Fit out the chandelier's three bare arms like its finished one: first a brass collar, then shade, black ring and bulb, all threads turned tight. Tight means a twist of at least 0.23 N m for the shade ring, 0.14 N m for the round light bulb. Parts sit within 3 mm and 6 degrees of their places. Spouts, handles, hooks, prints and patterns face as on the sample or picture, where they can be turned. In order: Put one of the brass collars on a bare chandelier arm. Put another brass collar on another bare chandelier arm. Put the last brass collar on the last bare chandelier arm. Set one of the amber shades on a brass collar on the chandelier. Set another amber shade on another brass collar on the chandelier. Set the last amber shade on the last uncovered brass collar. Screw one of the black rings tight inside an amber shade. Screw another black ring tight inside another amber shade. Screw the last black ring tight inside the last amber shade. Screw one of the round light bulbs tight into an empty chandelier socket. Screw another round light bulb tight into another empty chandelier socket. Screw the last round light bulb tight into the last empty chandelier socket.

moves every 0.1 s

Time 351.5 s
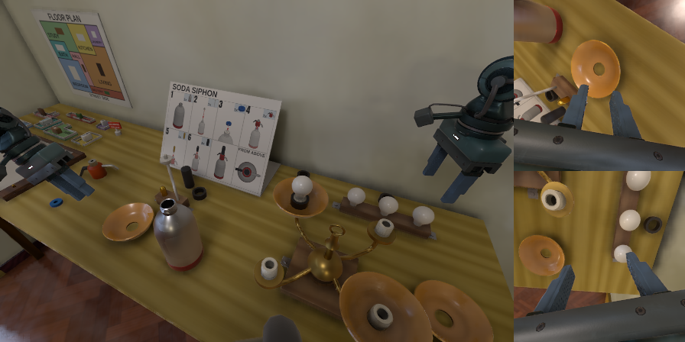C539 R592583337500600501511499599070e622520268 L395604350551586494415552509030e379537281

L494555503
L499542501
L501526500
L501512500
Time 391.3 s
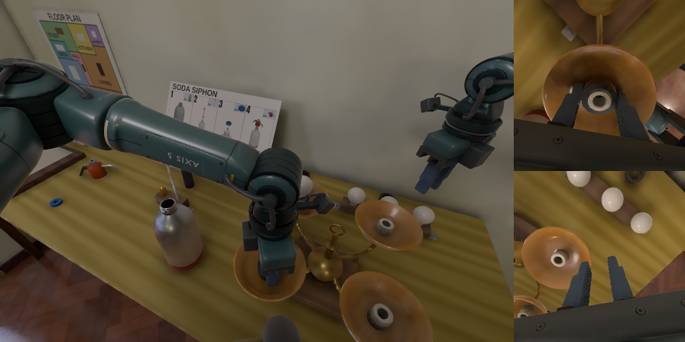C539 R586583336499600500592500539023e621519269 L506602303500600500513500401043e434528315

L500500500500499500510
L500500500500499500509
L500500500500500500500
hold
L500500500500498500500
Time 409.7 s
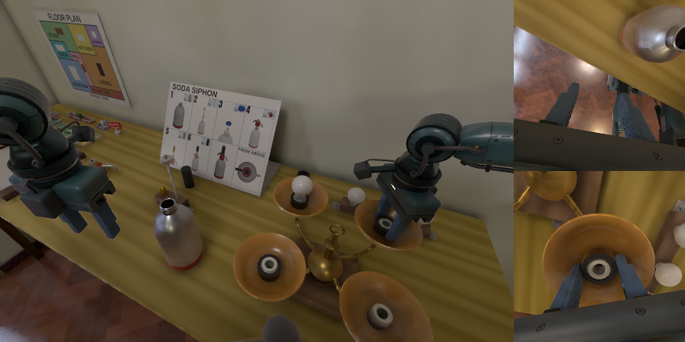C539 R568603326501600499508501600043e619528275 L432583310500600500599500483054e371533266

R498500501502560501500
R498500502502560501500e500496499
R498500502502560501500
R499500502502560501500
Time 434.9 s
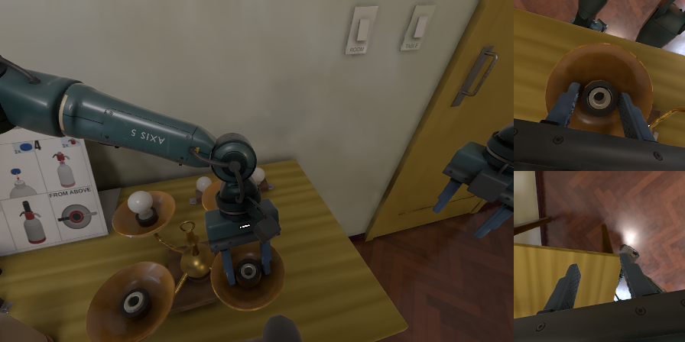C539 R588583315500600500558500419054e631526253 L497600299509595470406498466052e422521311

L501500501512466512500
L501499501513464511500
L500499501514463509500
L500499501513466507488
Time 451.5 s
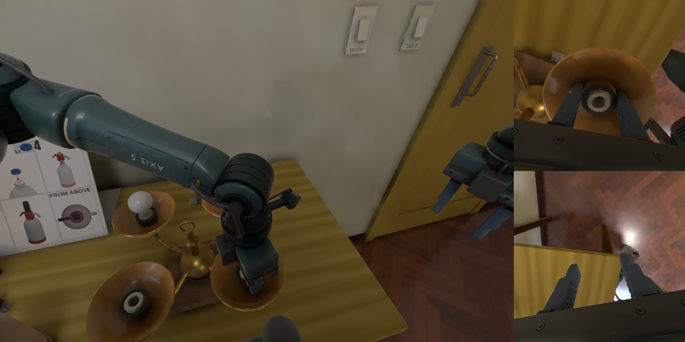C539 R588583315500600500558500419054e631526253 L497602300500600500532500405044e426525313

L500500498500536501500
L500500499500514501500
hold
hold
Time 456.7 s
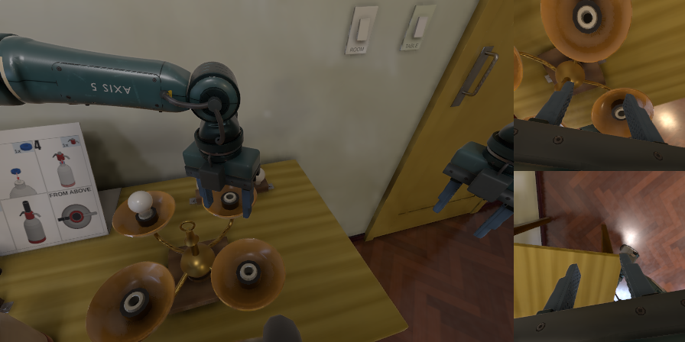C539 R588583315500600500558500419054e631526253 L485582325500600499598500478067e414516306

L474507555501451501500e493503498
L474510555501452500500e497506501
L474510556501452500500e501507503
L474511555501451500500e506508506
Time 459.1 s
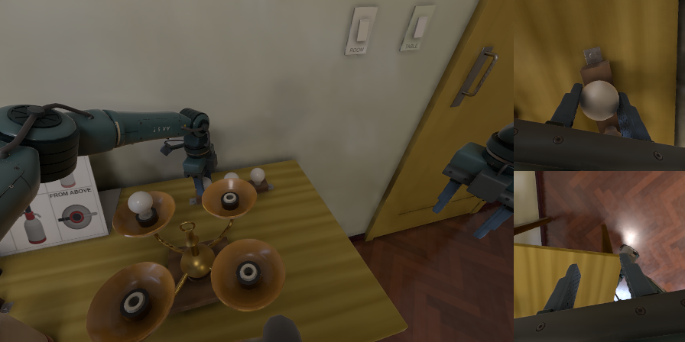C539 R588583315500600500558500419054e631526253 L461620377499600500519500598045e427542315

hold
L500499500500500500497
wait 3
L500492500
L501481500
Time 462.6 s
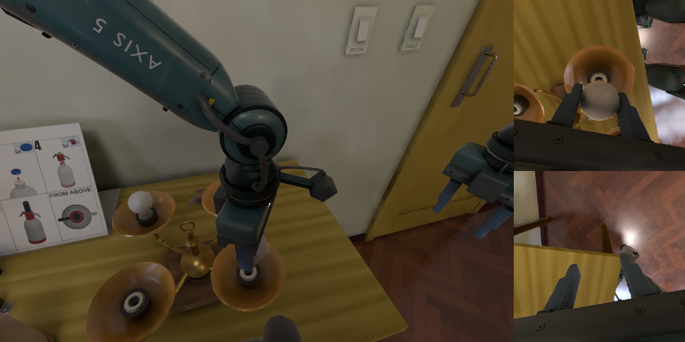C539 R588583315500600500558500419054e631526253 L498582300500600499474499403045e444478284

L495510501500485500500
L496513501500488500500
L498513501500493500500
L499512500
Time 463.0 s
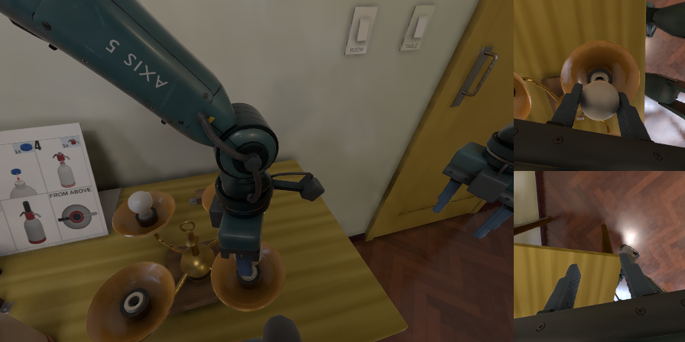C539 R588583315500600500558500419054e631526253 L496587300500600500491500400045e448478283

L500511499
L500510499
L500506500
hold
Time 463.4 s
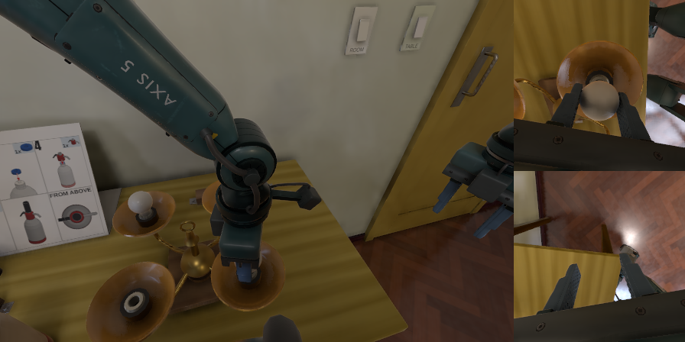C539 R588583315500600500558500419054e631526253 L496591300500600500491500400045e450479285

hold
L501502501500524500500
L501502501500549500500
L501502501500560499500
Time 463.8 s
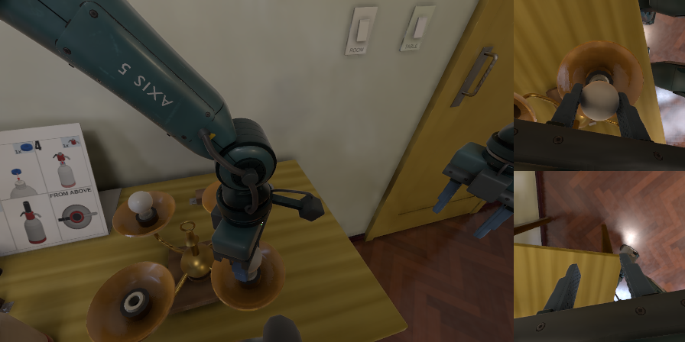C539 R588583315500600500558500419054e631526253 L496591300499600500469500405045e447481288

L500502501500561499500
L500502501500561500500
L500501501500561500500
L500501500500561500500
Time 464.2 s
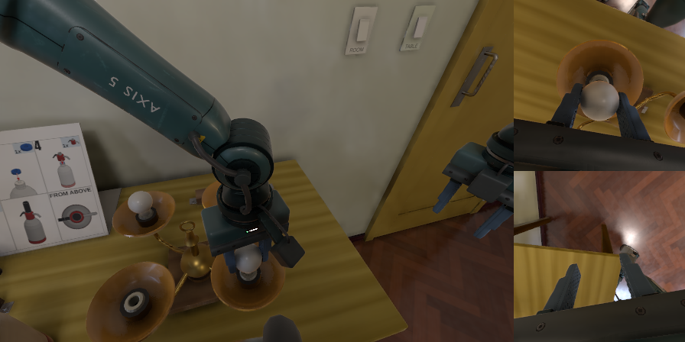C539 R588583315500600500558500419054e631526253 L496591300499600500404499473045e438489296

L501502500500561500500
L501502500500560500500
L500502500500560500500
L500502500500560500500e490517510
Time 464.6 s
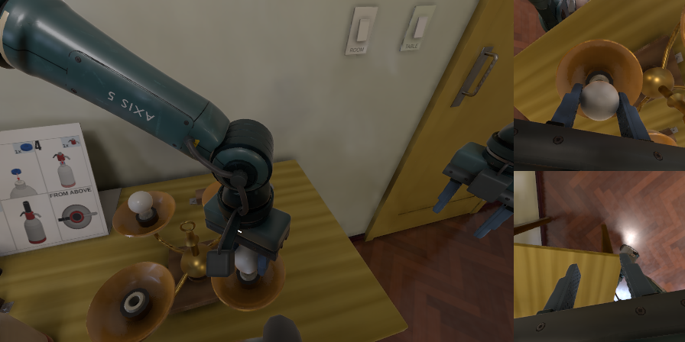C539 R588583315500600500558500419054e631526253 L496591300499600500418499557045e433497302

L500502500500561500500
L500502500500561500500
L500502500500560500500e493515508
L500502500500560500500
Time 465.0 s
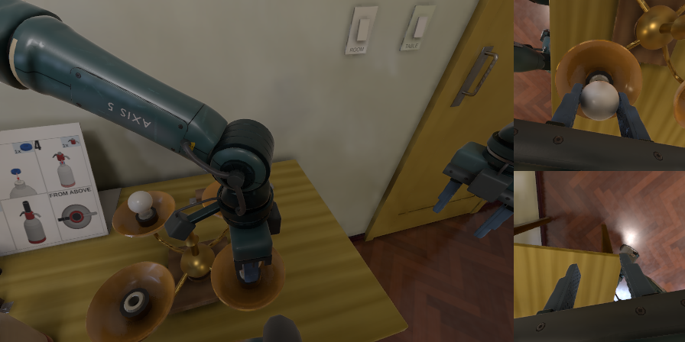C539 R588583315500600500558500418054e631526253 L496591300500600500491500600045e429503305

L500502500500561500500
L500502500500561500500e495514506
L500502500500560500500
L500502500500560500500
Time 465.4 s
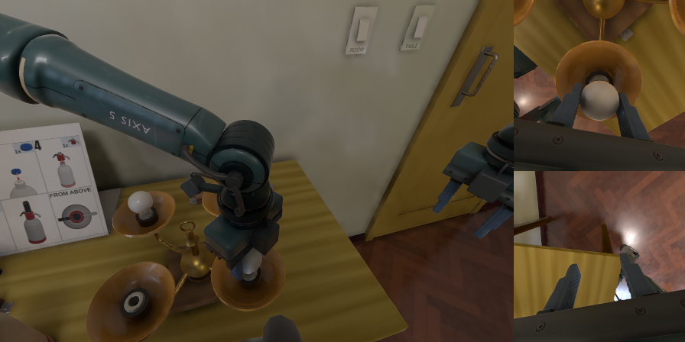C539 R588583315500600500558500419054e631526253 L496591300500600500563500578045e427509308

L500502500500560500500e496514505
L500502500500561500500
L500502500500561500500e497512504
L500502500500561500500
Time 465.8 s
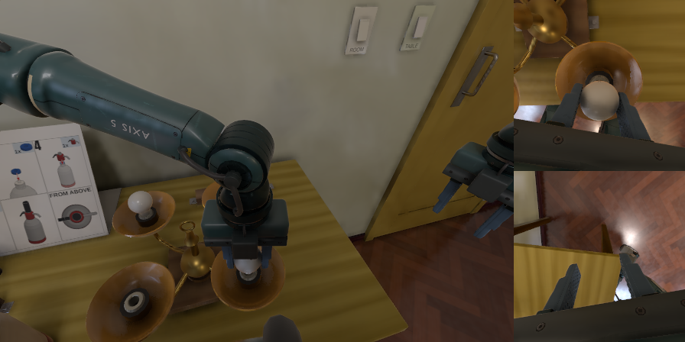C539 R588583315500600500558500419054e631526253 L496591300500600500600500490045e425515309

L500502500500560500500e497509503
L500502500500560500500
L500502500500557500500
L500502500500537500500
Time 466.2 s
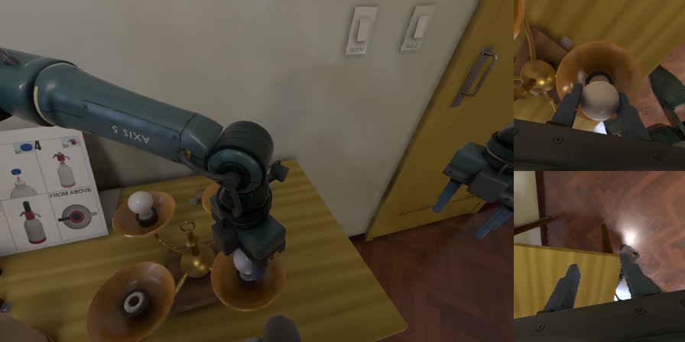C539 R588583315500600500558500419054e631526253 L496591300500600500558500418045e424519311

hold
hold
hold
L500502500500500500509
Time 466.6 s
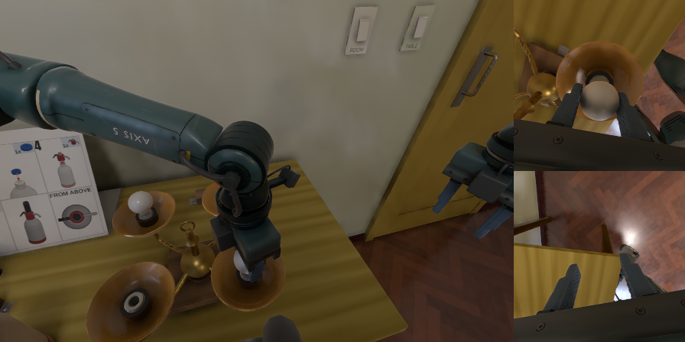C539 R588583315500600500558500419054e631526253 L496591300500600500547500412045e424520311

hold
hold
hold
L500499500500487500500
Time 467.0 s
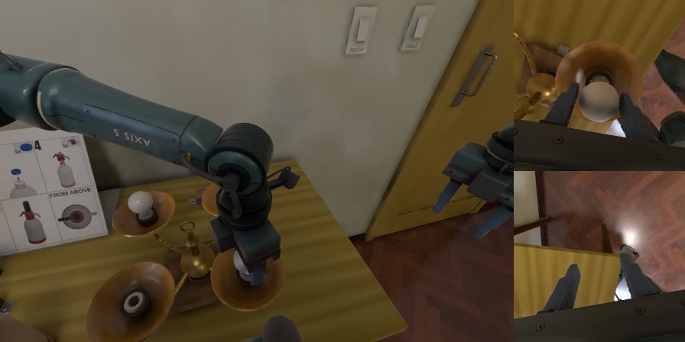C539 R588583315500600500558500419054e631526253 L496592300500600500549500413054e424520311

L500499501500465500500e501493498
L500500501500449500500
L500500500500444500500e502488497
L500500500500443500500
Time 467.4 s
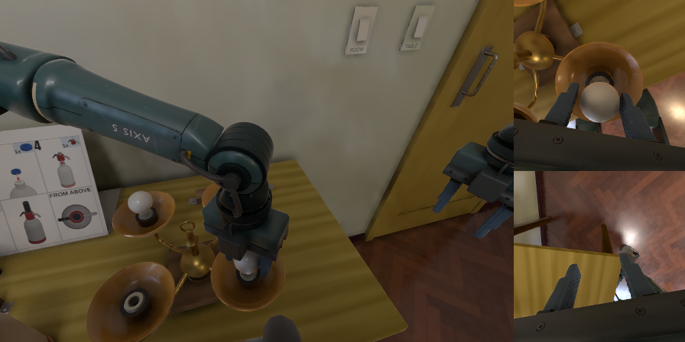C539 R588583315500600500558500419054e631526253 L496592300500600500594500467054e424517310

L500499500500443500500
L500500500500443500500e502489496
L500500500500443500500
L500500500500443499500e503487495
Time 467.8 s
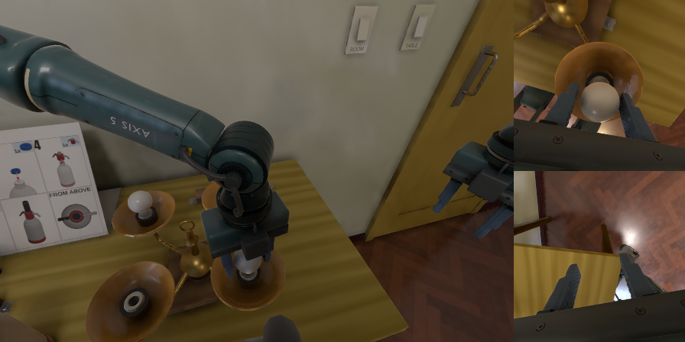C539 R588583315500600500558500419054e630526253 L496591300500600500588500547054e426512308

L500499500500443499500
L500500500499443500500
L500500500499443500500e505488495
L500500500500443500500
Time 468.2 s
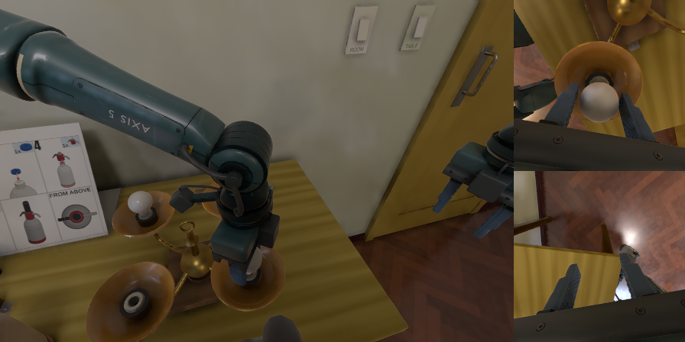C539 R588583315500600500558500419054e631526253 L496591300500600500534500594054e427507307

L500499500500444500500
L500499499500443500500e506486493
L500500500500443500500
L501500500500443500500e509483492
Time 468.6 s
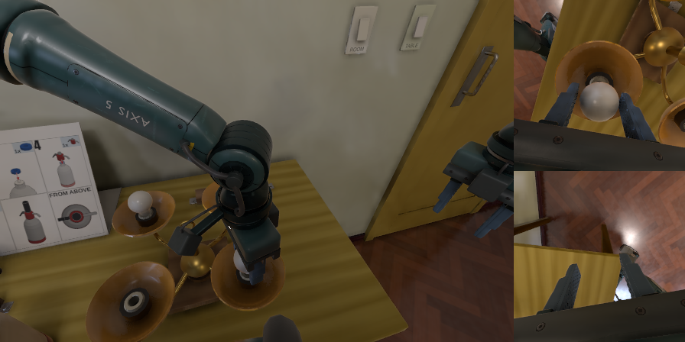C539 R588583315500600500558500419054e631526253 L496591300500600500454500589054e430501304

L500500500500443500500
L500500500500443500500
L500500500500443500500e510483489
L500499500500443500500
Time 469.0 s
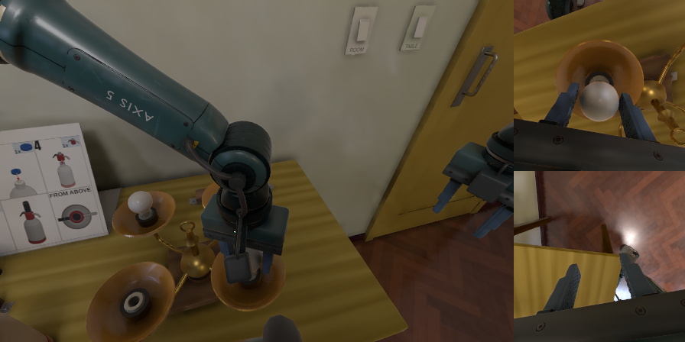C539 R588583315500600500558500419054e631526253 L496591300500600500401500515054e434494300

L500499500500444500500
L500500500500444500500e515482485
L500500500500443500500
L500500500500443500500
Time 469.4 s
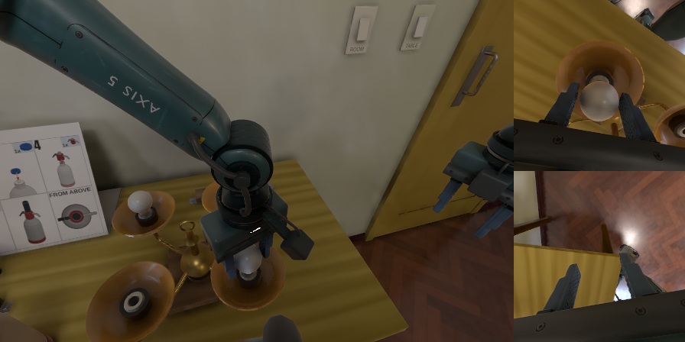C539 R588583315500600500558500418054e631526253 L496591300500600500416500446054e440486294

L500500500500443500500
L500500500500456500490
L500499500500478500500
hold
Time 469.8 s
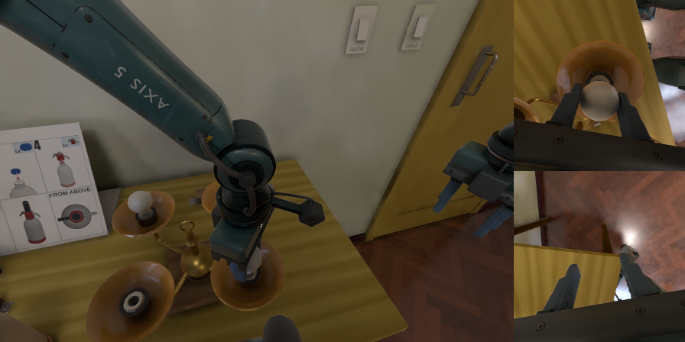C539 R588583315500600500558500419054e630526253 L496591300500600500463500407045e446481288

hold
L500500500500514500497
L500500500500537500500
L500500500500554500500
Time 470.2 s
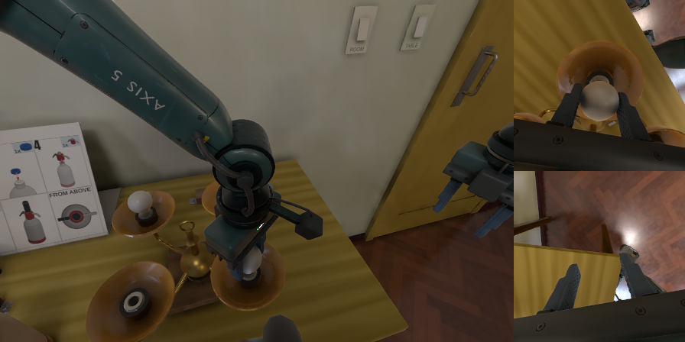C539 R588583315500600500558500419054e631526253 L496591300500600501433500425045e444483290

L500500500500560500500
L500500500500561500500
L500500500500560500500
L500500500500560500500
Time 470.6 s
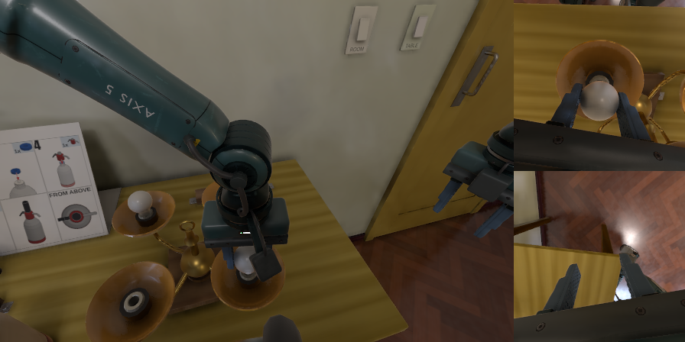C539 R588583315500600500558500419054e631526253 L496591300500600501400500504045e436491298

L500500500500561500500
L500500500500561500500e490517511
L500500500500560500500
L500500500500560500500
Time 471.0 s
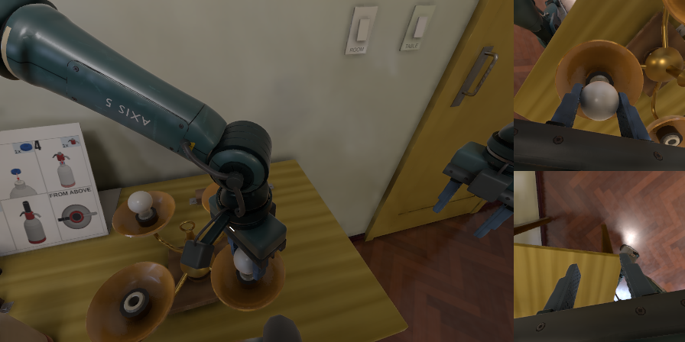C539 R588583315500600500558500419054e630526253 L496591300500600500432500573045e431499303

L500501500500561500500
L500501500500561500500e495512506
L500501500501561500500
L500501500501561500500
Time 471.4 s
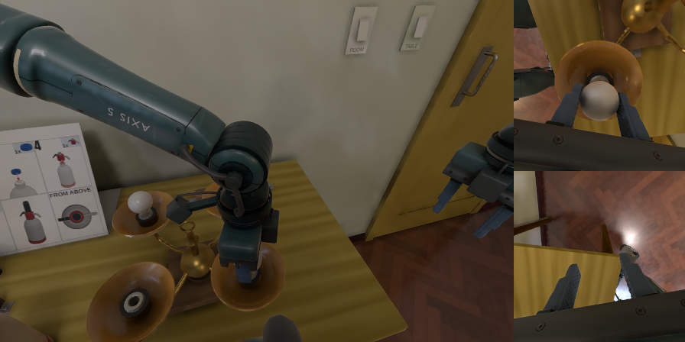C539 R588583315500600500558500419054e630526253 L496591300500600500513500599045e428506306

L500501500500560500500
L500501500501560500500
L500501500501561500500e497511504
L500501500500561500500
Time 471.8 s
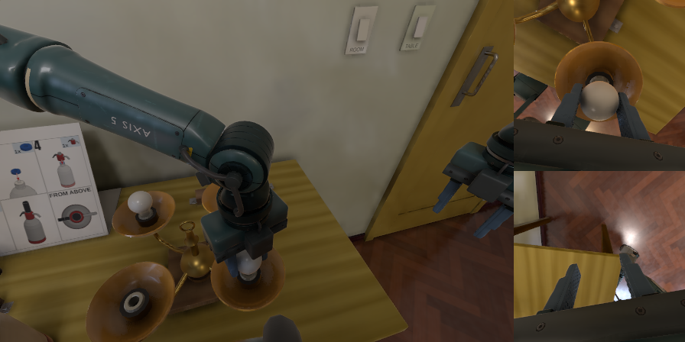C539 R588583315500600500558500419054e631526253 L496591300500600500590500543045e426512308

L500501500500561500500
L500501500500561500500e498509503
L500501500500561500500
L500501500500561500500
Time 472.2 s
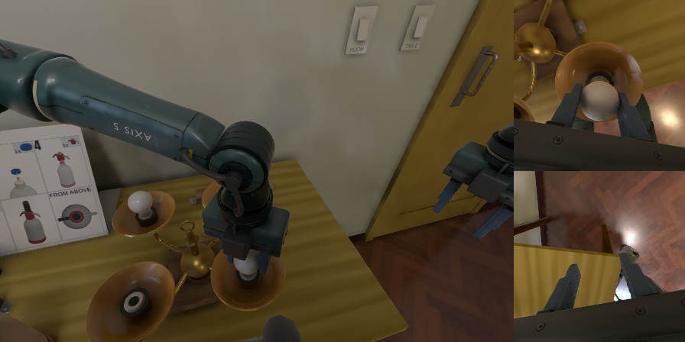C539 R588583315500600500558500418054e630526253 L496591300499600500594501467045e425516310

L499501500500561500500e497510503
L499501500500560500500
L499501500500560500500
L499501500500548500500e498506501
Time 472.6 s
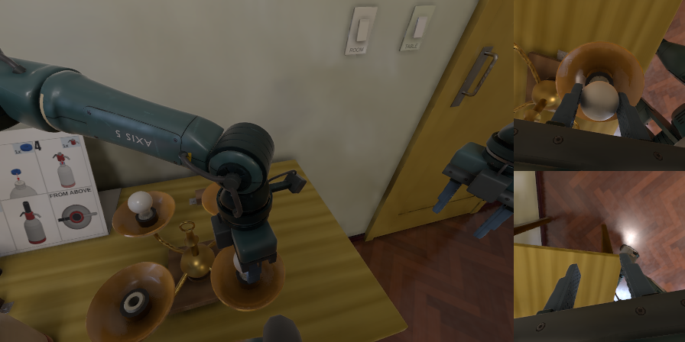C539 R588583315500600500558500419054e630526253 L496592300500600500526500403045e424521311

L500501500500524500500
L499501500500507500500
hold
hold
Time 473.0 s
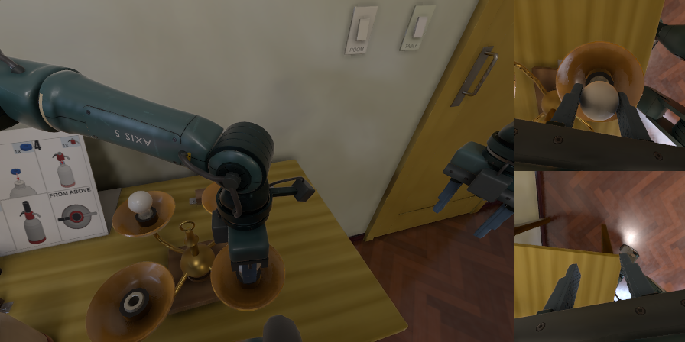C539 R588583315500600500558500419054e630526253 L496591300500600500513500401045e423521311

L499501500500499500509
hold
hold
hold
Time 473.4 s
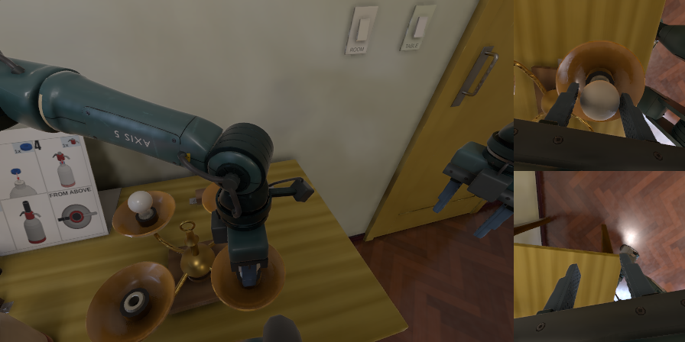C539 R588583315500600500558500419054e631526253 L496592300500600500514500401054e423521311

L501499500500487500500
L501499500500463500500
L500500500500446500500e502491498
L500500500500440500500
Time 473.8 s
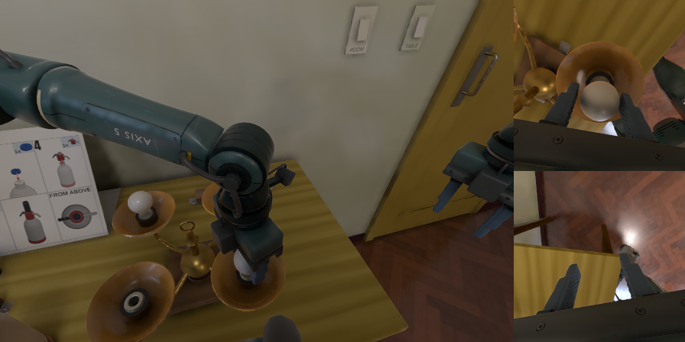C539 R588583315500600500558500419054e631526253 L496592300500600500564501424054e424519311

L500500500500439500500
L500500500500439500500e502490497
L500500500500439499500
L500500500500439499500e502488496
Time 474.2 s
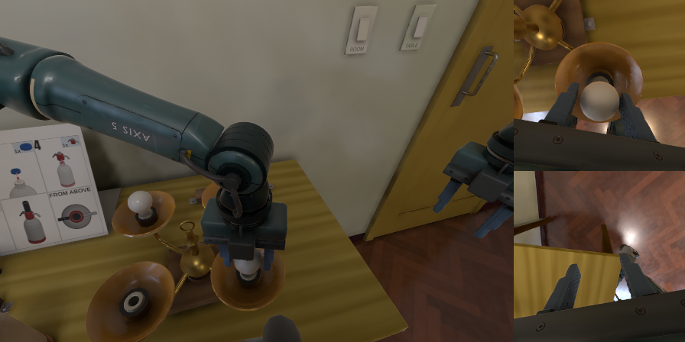C539 R588583315500600500558500419054e630526253 L496591300500600501600500491054e425515310

L500500500500439500500
L500500500500440500500
L500500500500440500500e504488496
L500499500500439500500
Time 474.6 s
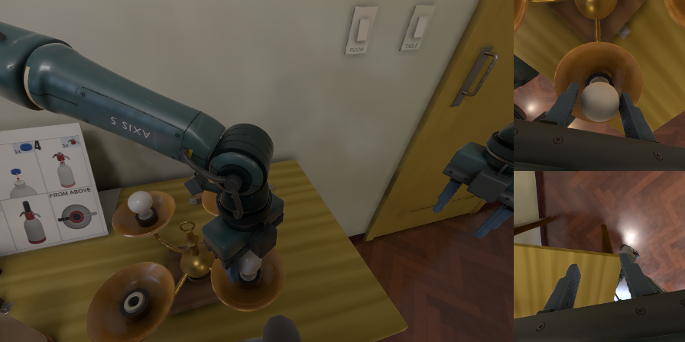C539 R588583315500600500558500419054e631526253 L496592300499600500562500578054e426511308

L500499500500439500500e505486494
L500500500500439499500
L500500500500439499500e505486494
L500500499500439500500
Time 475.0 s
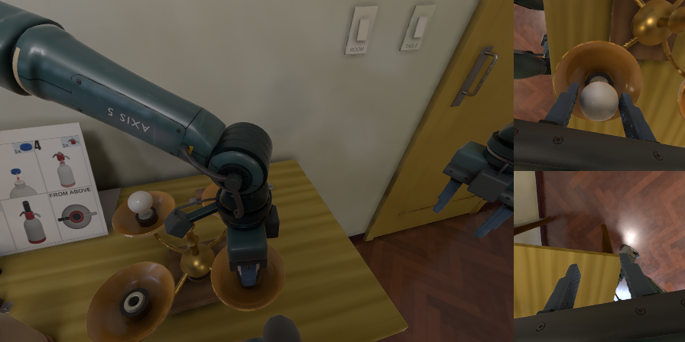C539 R588583315500600500558500419054e631526253 L496592300500600500478500598054e428505306

L501500499500439500500e508484493
L501500500500440500500
L500500500500440500500e509483490
L499500500500439500500
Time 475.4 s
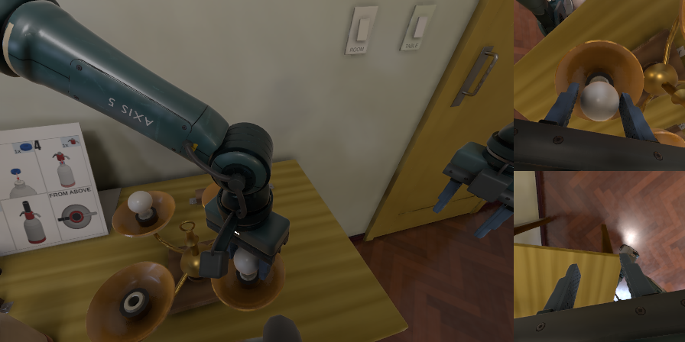C539 R588583315500600500558500419054e631526253 L496592300499600500416499554054e432498302

L500500500500439500500e511481488
L500499500500439499500
L500499500500440500500
L500500500500440500500
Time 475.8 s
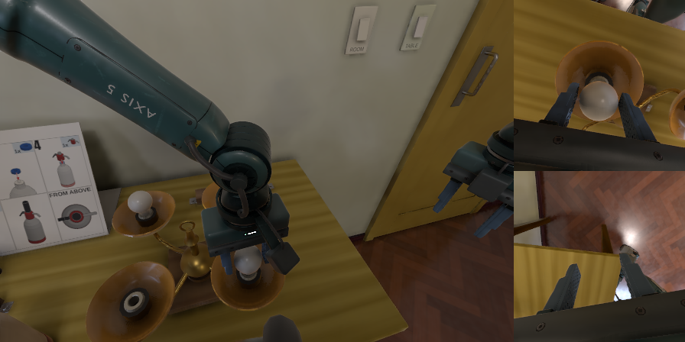C539 R588583315500600500558500418054e631526253 L496591300500600500405500469054e437490297

L500500500500439500500e519480483
L500500500500439500500
L500500500500453500490
L500500500500477500500
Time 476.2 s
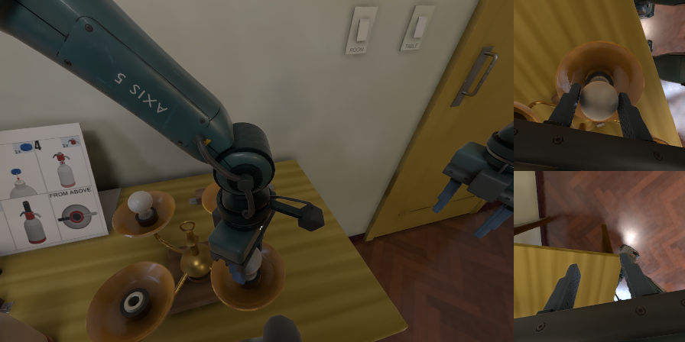C539 R588583315500600500558500419054e630526253 L496592300499600501458500409049e445483290

L500500500
L499500500500499500497
L499500500500513500500
L499500500500537500500
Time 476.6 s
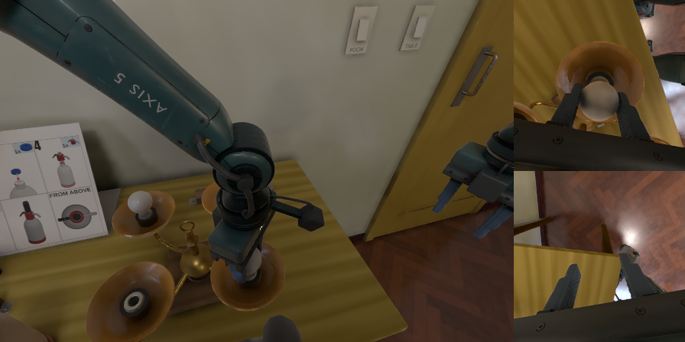C539 R588583315500600500558500419054e630526253 L496592300500600501451500413045e444483290

L499500500500555500500
L500501500500560500500
L500501500500561500500
L500501500500561500500
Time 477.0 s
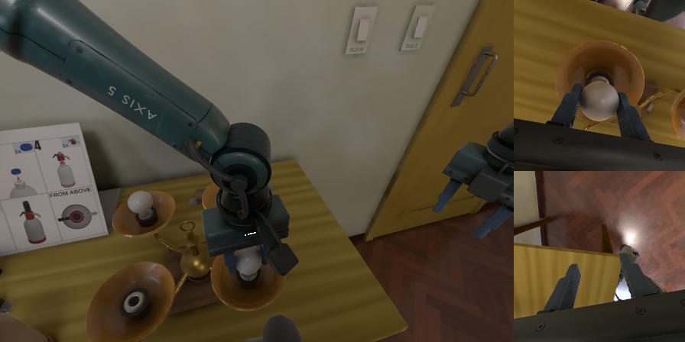C539 R588583315500600500558500419054e631526253 L496592300500600500402500482045e437491297

L500501500500561500500
L500501500500560500500
L500501500500560500500e491517510
L500501500500561500500
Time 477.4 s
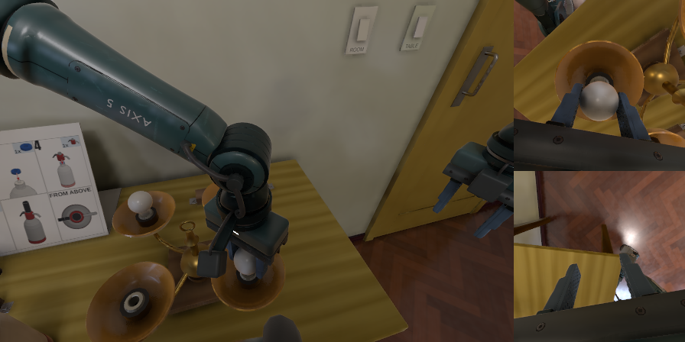C539 R588583315500600500558500419054e631526253 L496592300500600500424500564045e431499303

L500501500500561500500
L500501500500561500500
L500501500501561500500e495513506
L500501500501561500500
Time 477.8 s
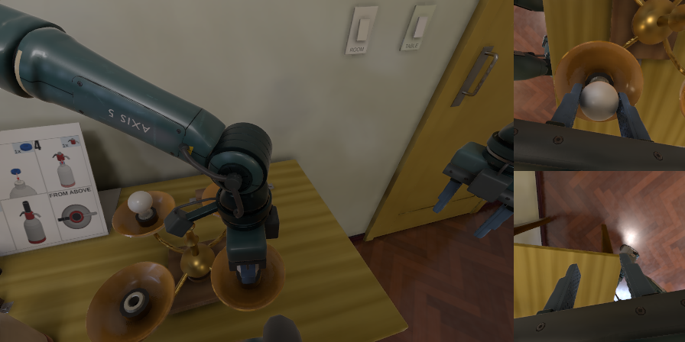C539 R588583315500600500558500418054e631526253 L496592300500600500491500600045e428506306

L500501500501561500500
L500501500501560500500
L500501500501560500500e498510504
L500501500501561500500
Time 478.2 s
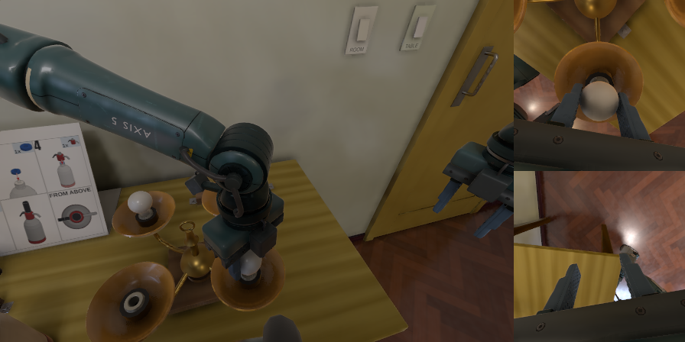C539 R588583315500600500558500419054e631526253 L496592300500600500578501562045e426511308

L500501499501561500500
L500501499500561500500e498509503
L500501499500561500500
L500501499500561499500
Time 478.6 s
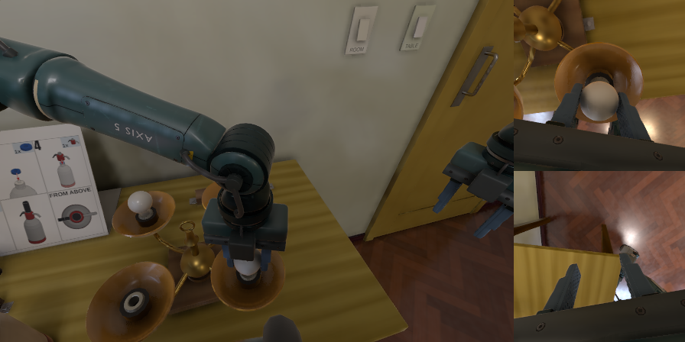C539 R588583315500600500558500419054e630526253 L496592300499600500598501478045e425515310

L499501499500561499500
L499501499500561500500e498508502
L499501499500561500500
L499501499500560500500
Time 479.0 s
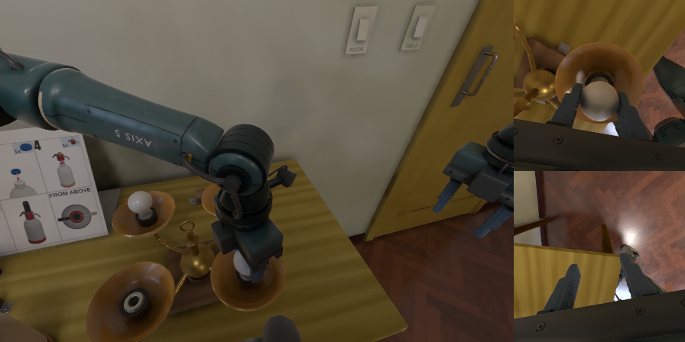C539 R588583315500600500558500419054e630526253 L496592300500600500554500416045e424520311

L499501500500547500500
L499501500500524500500
hold
hold
